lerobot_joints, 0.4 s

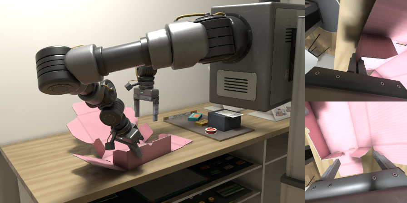R joints 92 -5 -108 66 -70 12 -107, 564 17 126, -2 7 -100, 100 -1 -2, 101. L joints 78 51 -110 115 -39 -4 -123, 419 200 51, 1 -50 -86, 100 0 0, 3. Torso joints 796. Base. Camera -383 914 492, 69 -69 -23, -71 -70 -3
{"right_j1.pos": 92.4, "right_j2.pos": -5.1, "right_j3.pos": -108.3, "right_j4.pos": 65.5, "right_j5.pos": -70.4, "right_j6.pos": 12.0, "right_j7.pos": -107.4, "right_grip.pos": 92, "left_j1.pos": 78.1, "left_j2.pos": 50.6, "left_j3.pos": -110.5, "left_j4.pos": 115.3, "left_j5.pos": -39.1, "left_j6.pos": -3.7, "left_j7.pos": -123.3, "left_grip.pos": 3, "t1.pos": 796.0, "forward.pos": 0.0, "left.pos": 0.0, "turn_left.pos": 0.0}

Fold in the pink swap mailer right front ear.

{"right_j1.pos": 89.4, "right_j2.pos": -10.5, "right_j3.pos": -113.9, "right_j4.pos": 56.2, "right_j5.pos": -69.7, "right_j6.pos": 12.5, "right_j7.pos": -110.9, "right_grip.pos": 92, "left_j1.pos": 77.8, "left_j2.pos": 50.4, "left_j3.pos": -110.7, "left_j4.pos": 114.6, "left_j5.pos": -39.1, "left_j6.pos": -3.2, "left_j7.pos": -123.7, "left_grip.pos": 0, "t1.pos": 795.7, "forward.pos": 0.0, "left.pos": 0.0, "turn_left.pos": 0.0}
